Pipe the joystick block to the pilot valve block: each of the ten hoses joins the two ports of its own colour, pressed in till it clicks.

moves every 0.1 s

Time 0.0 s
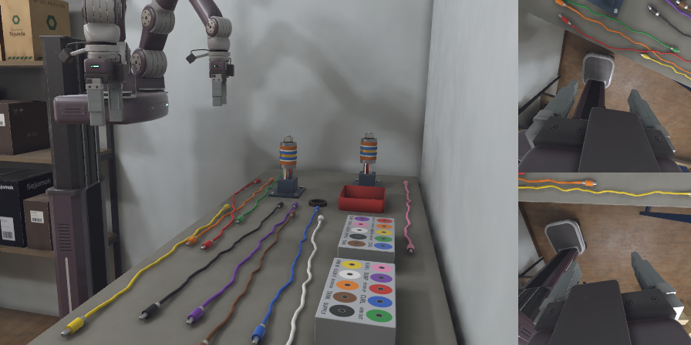C511 R419525501499600500495500400094e405418550 L468521622500600501495501400094e429417656

R499499501500500500460 L499499501500500500460
R499499501499499500460 L499499501501501500460
R499498501499497501460 L499498502501504501460
R501499503498493503463 L499500505503507503476
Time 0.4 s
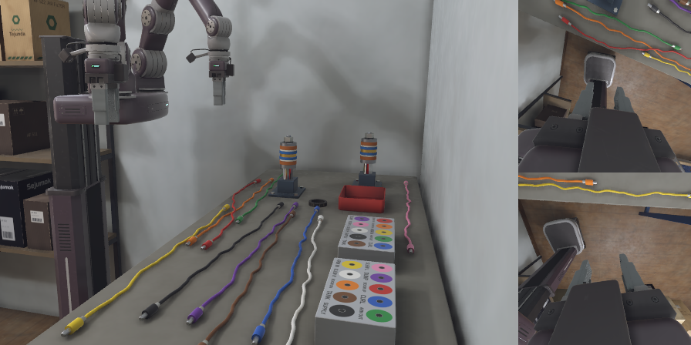C511 R419524501498600499498499400040e405418550 L468520622498600502491502400029e429417656

R505501506497490504500 L499502510505510504500
R511505511496488505500 L499505515506513504500
R515508515495486505500 L499508521507515505500
R517510518494485506500 L499509524508517506500
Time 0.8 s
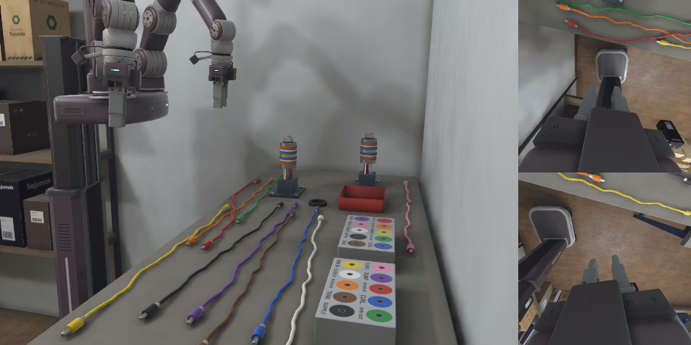C511 R424527506492599491517493402027e409417553 L468523629493599512471510405029e432418655

R519510518494485506500 L499510526508517506500
R519510518495485506500 L499510527508517506500
R519510518495484506500 L499510526508517506500
R521510519494484506500 L498510527508517506500
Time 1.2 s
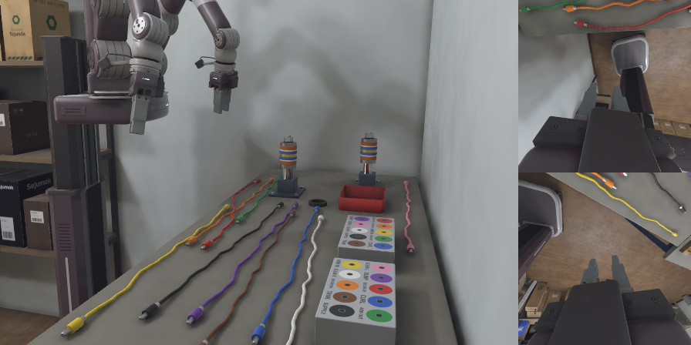C511 R433532513486597481540488409027e416418557 L468527639488596526447516417029e436421654

R522511520494484506500 L498511528508517506500
R524512521495485506500 L499511530508516505500
R526513522495485506500 L500512532508517505500
R528514524495485505500 L500513533508517506500
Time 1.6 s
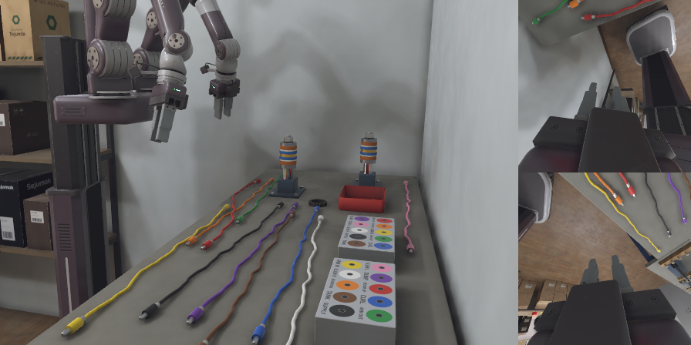C511 R444538522483594470560486422027e425422561 L468533652488591539427519434029e440424653

R531514525495484505500 L500514535508517506500
R533515526495484506500 L500514536508517505500
R535515527495484506500 L500515537508517505500
R536516528495484505500 L500515538508517505500
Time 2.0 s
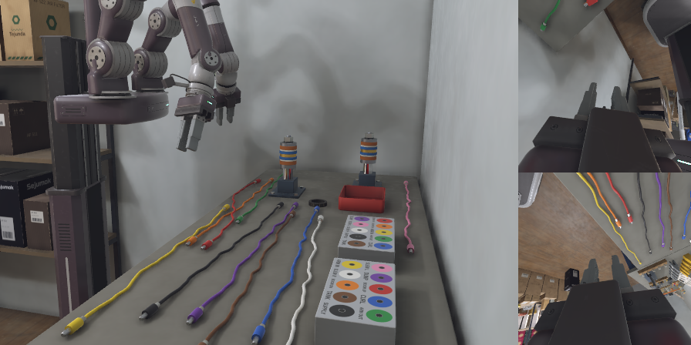C511 R458544533483589459578487439027e438429568 L468539667492585552412518456029e445428654

R537517529495484505500 L500516540509517505500
R538517530495485505500 L500516540509517505500
R540518531495485505500 L501516541508517506500
R541518532496484506500 L501517542508517506500
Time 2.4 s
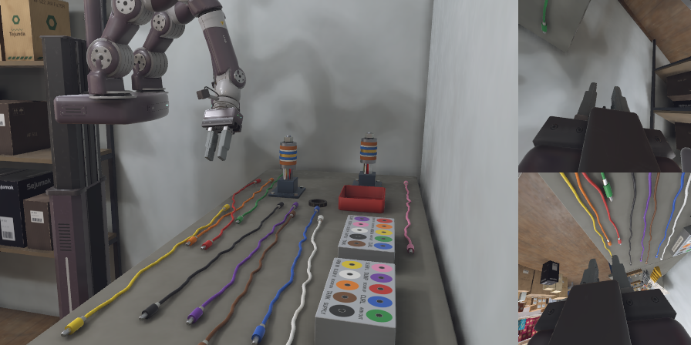C511 R474552546486584448591490459027e451439578 L469546684498578562403513482029e451434656

R541518532496484506500 L502517542508516505500
R541518532496485505500 L501517541508516504500
R542518532496486505500 L501517540508516504500
R539517529496487505500 L501515537507515504500
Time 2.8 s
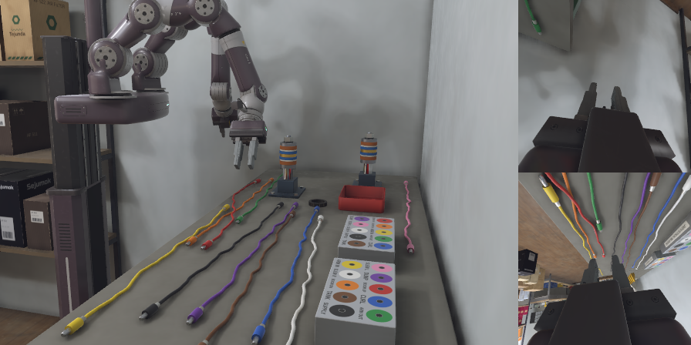C511 R492560559491579440598496480027e462451590 L470554701508571570400506505029e459442661

R534515526496488504500 L501514533506513504500
R527512521497490503500 L500511526505510503500
R520509514499493502500 L500507519504508502500
R511505507500496501500 L499503511
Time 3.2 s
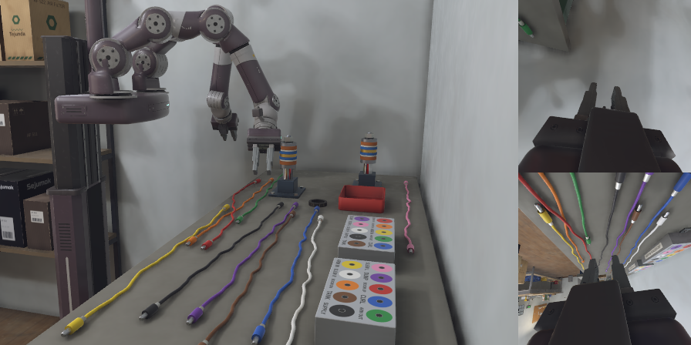C511 R503565567495577436600500493027e467462598 L470558711514567572402500520029e463450667

R504501502500498500500 L499501504
hold
hold
hold
L499499500
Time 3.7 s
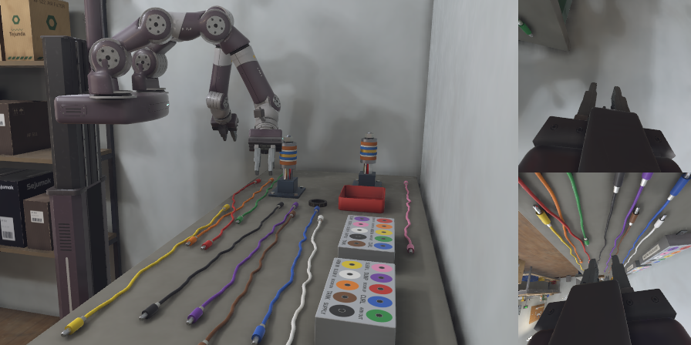C511 R503565568496576436600500494027e467463599 L470559711515567573402500520029e464450668

hold
R498498500 L498498500500501500500
hold
hold
hold
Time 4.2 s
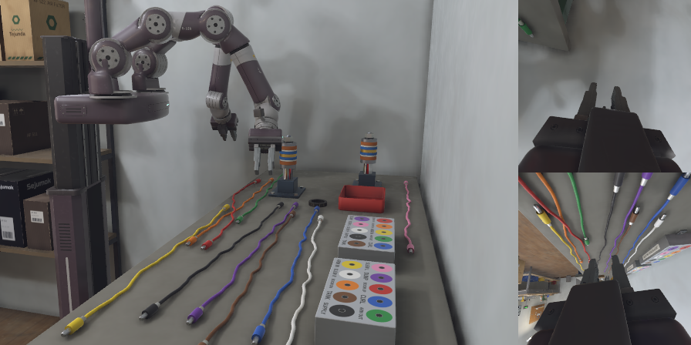C511 R503565568496577436600500494027e467463599 L470558711515567572402500521029e463450668

hold
B502500499
B508498497
B517497495
B527495492
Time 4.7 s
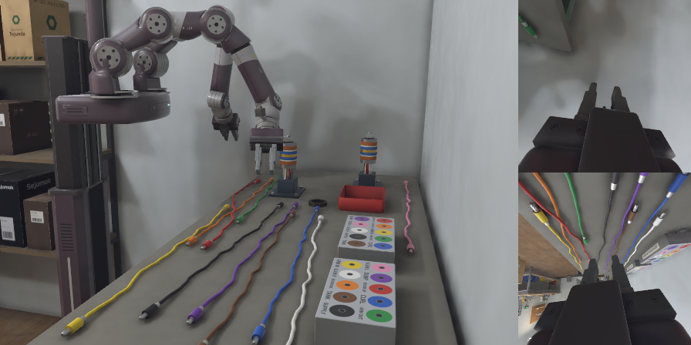C511 R505565566496576436600500493027e470463597 L473558710516567572402500521029e467450667

B535493489
B542491486
B548491484
B553490483
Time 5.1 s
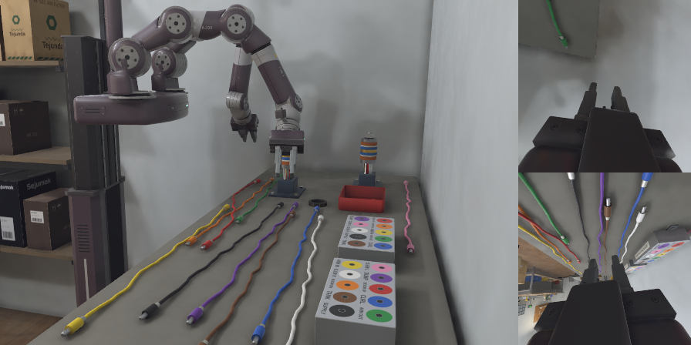C511 R520565557493577436599500489027e485463590 L493558702519567572403500525029e485450659

B558488481
B561487480
B563487479
L499499499 B564487479
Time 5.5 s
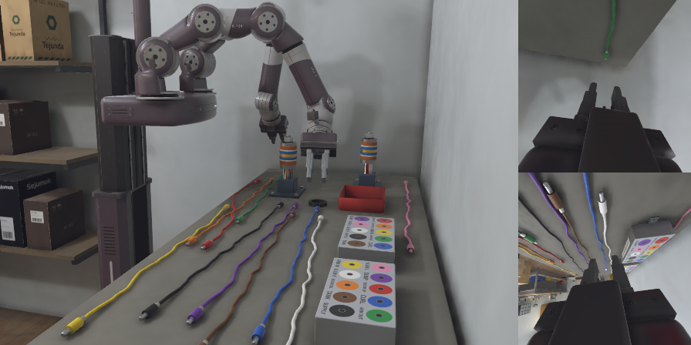C511 R540565542489577437599500483027e507463577 L522558689523567570405500531029e511450647

B564487479
B562488480
B559488481
B555489482
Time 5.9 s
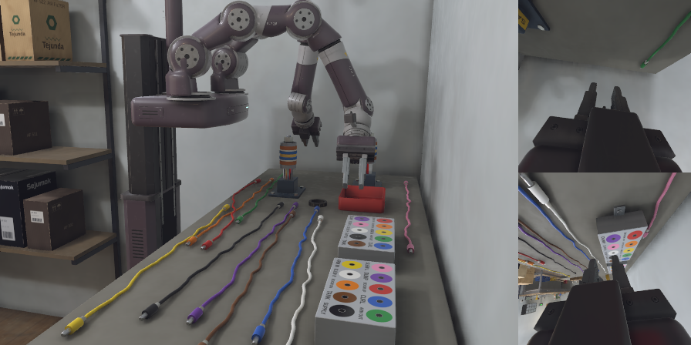C511 R560565526486577437597500477027e529463563 L551558673527567569407500536029e537450632

B549490484
B543492486
B536493488
B529494491
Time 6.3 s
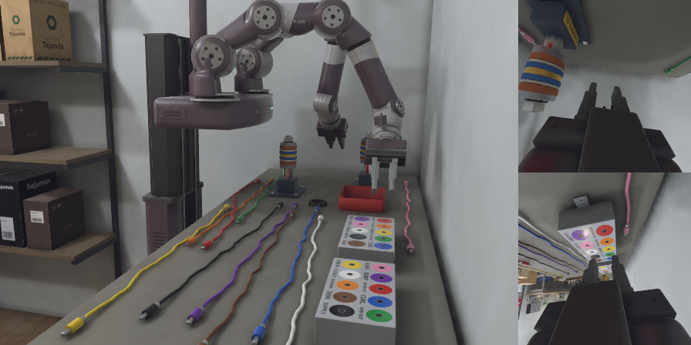C511 R574565514483577438596500473027e544462552 L571558661530567568408500540029e555450621

B520496494
B511498496
hold
hold
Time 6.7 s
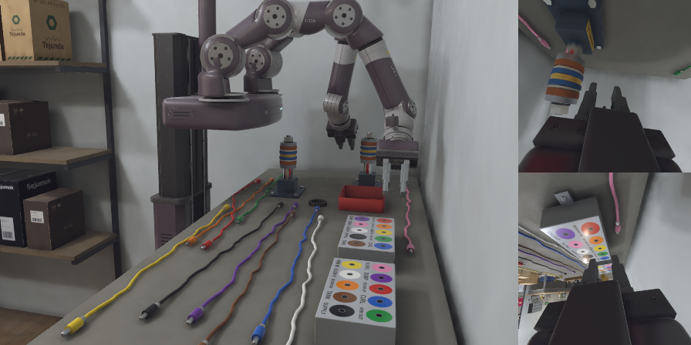C511 R578565510482577438596500472027e549462548 L577558657530567568409500541029e561450617

hold
hold
hold
hold
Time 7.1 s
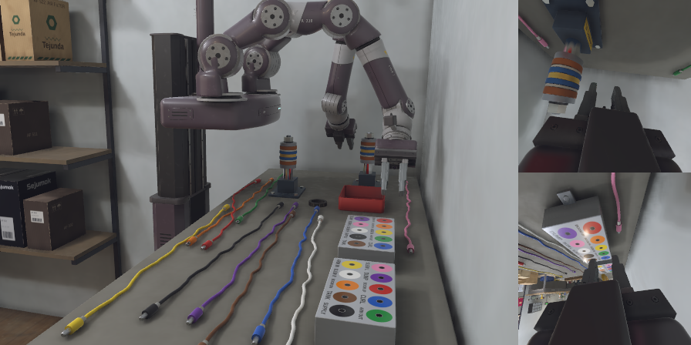C511 R577565510482576438596500472027e549463548 L576558658531567567409500541029e561450617

hold
hold
hold
hold
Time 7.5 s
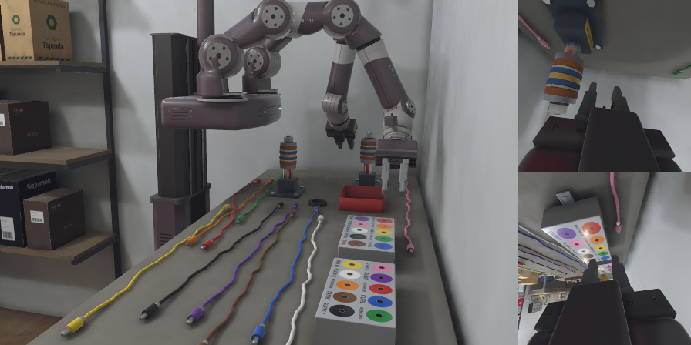C511 R577565510482577438596500472027e549463548 L576558658531567567409500541029e561450617

L503493499
R500499500 L507486498
R501499500 L511477497
R501499500 L515470496
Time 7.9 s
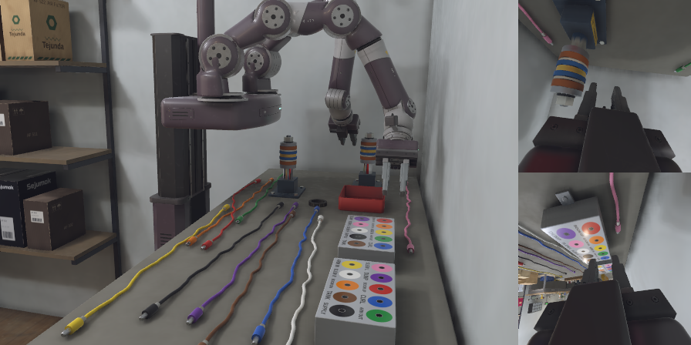C511 R578565510482576438596500472027e549463548 L579553657531567567409500541029e559445618

R501500499 L521463494
R502500499 L526460493
R503501498 L531460492
R504502498 L535463491
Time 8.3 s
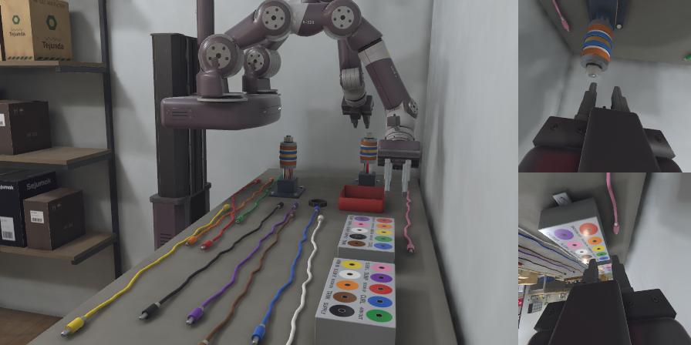C511 R579566509482577438596500472027e549464548 L590537654531567567409500541029e553432623

R504503497 L540475489
R505504496 L544490488
R505506496 L540512489
R505507496 L534531491
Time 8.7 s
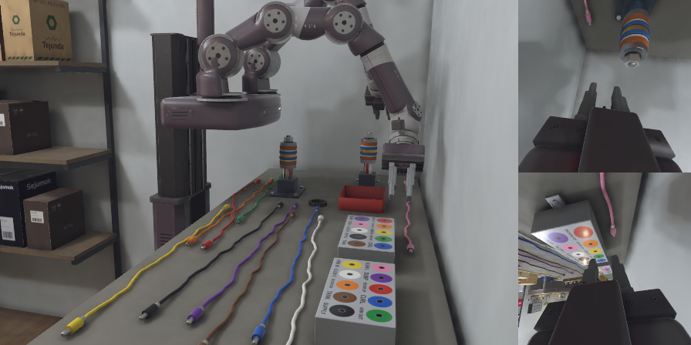C511 R581568508482577438596500472027e550467547 L608533649530567568409500541029e557434623

R504506496 L527543493500500499500
R503506496 L522547495500500499500
R502507496 L518549497
R503509496 L517550499
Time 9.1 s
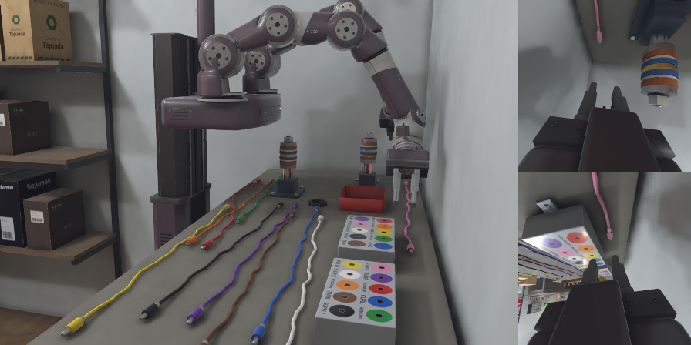C511 R583571506482576438596500472027e551471546 L618552647529567568408499540029e568453619

R504510495 L517550501
R504512494 L516549503
R503512493500499500500 L512544506
R503512494 L509537507
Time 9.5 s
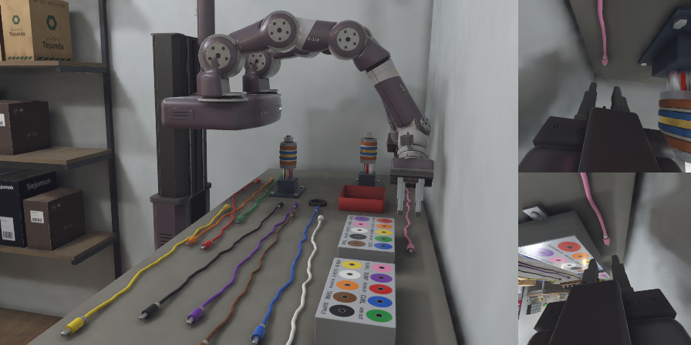C511 R585576504482576438596500472027e552477544 L626572648529567568408499540029e575473619

R502510495 L506527507
R500508496 L503519506
R500503498 L500510504
hold
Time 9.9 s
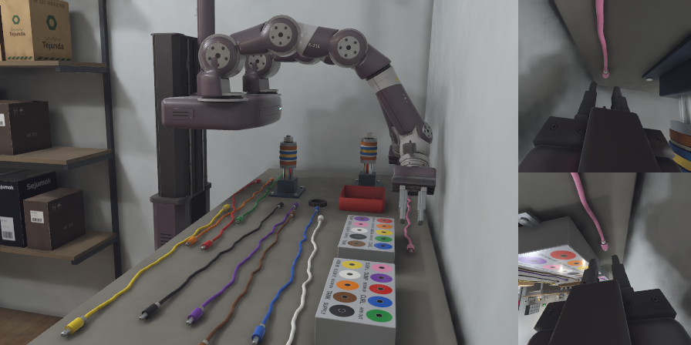C511 R586580502482576438596500473027e553481543 L628580651530567568408500540029e576481621

hold
hold
R499506497 L501505504
R498514494 L503511508
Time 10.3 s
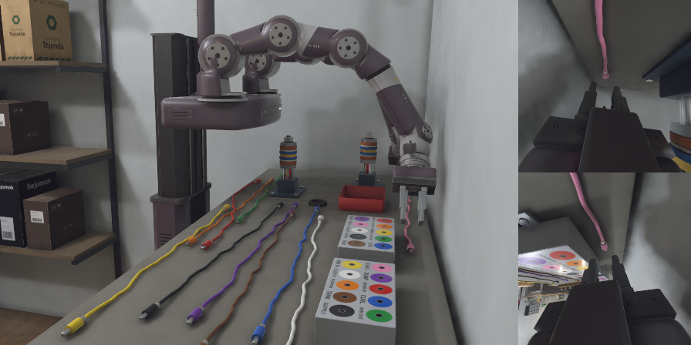C511 R586581502482576438596500473027e553482543 L628581651530567568409500541029e577482622

R497519492 L504515512500501500500
R497519491501500499500 L505515513
R497516491 L504514512
R497513491 L503511510
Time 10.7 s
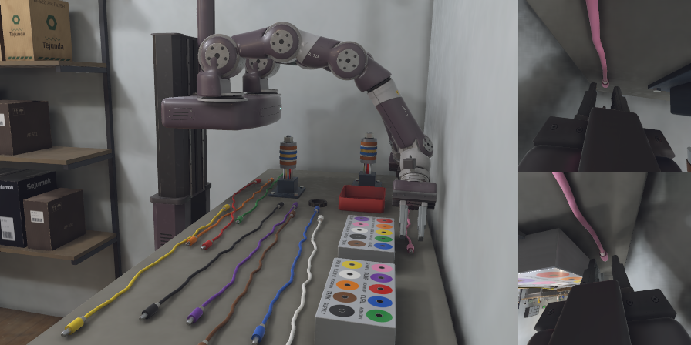C511 R586589498483577439596500473027e553489540 L630588656530567568409500541029e578489625

R496511493 L502509508
R497508495 L502507506500501499500
R498504497 L500504503
hold
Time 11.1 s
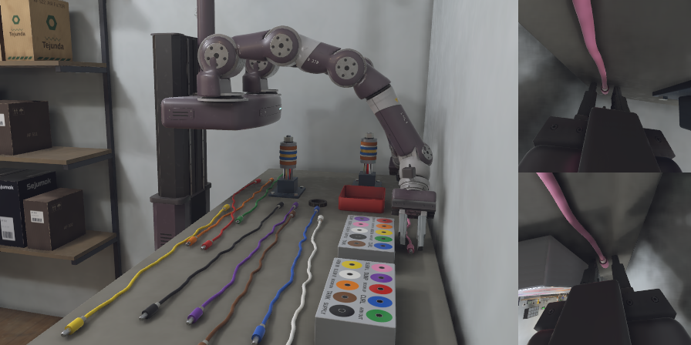C511 R585593496483577439596500473027e552493539 L631591658531567567409500542029e578493627

hold
hold
R499500501 L499501500
R499501501 L499502500
hold
